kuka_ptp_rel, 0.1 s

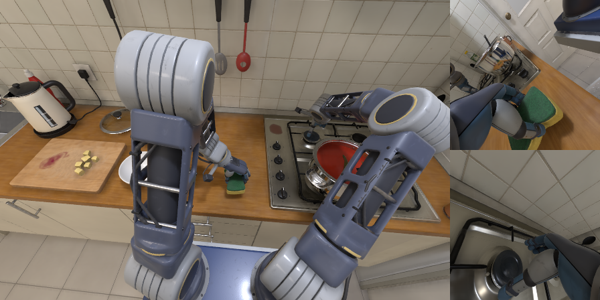R joints 42 48 39 91 -85 35 85, 801 -341 61, 3 2 -100, 78 -62 1, 81, tips 12 -10 104, 18 89 104, 3 89 105, -11 90 102. L joints -19 20 -15 138 73 44 -143, 502 -5 54, -4 0 -100, -11 99 0, 40, tips 14 -8 105, 18 -62 106, 3 -60 105, -11 -58 103. Torso joints 574. Camera 140 6 644, 65 6 -76, 9 -100 0

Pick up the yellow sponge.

R: PTP_REL {A1 2.93, A2 -0.26, A3 3.71, A4 -0.37, A5 2.41, A6 -0.06, A7 -7.10}
L: PTP_REL {A1 -1.23, A2 -1.41, A3 -0.03, A4 -0.93, A5 0.86, A6 -1.98, A7 5.19}
L: GRIP(25.3)
